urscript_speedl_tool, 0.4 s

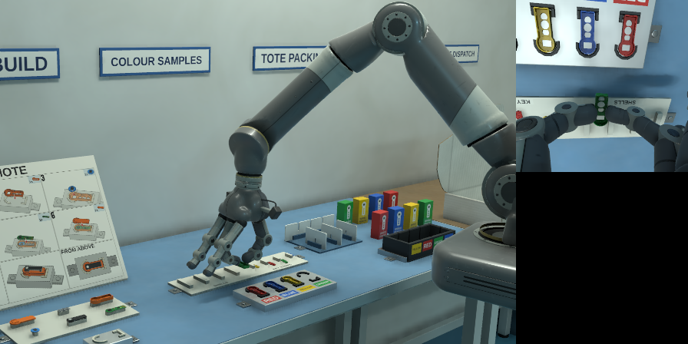R -22 554 1562, -7 100 -5, -75 -8 -66, 9, tips 0 -18 158, 30 116 164, 0 14 160, -30 114 166. Camera 605, 1 21 98, 100 -3 0

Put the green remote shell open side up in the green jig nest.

speedl(in_tool([0.135, -0.173, -0.008, 0.00, 0.00, 0.00]), a=5)
rq_move(245)
set_thumb([0.000, 0.000, 0.000])
set_index([0.000, 0.000, 0.000])
set_middle([0.000, 0.000, 0.000])
set_ring([0.000, 0.000, 0.000])
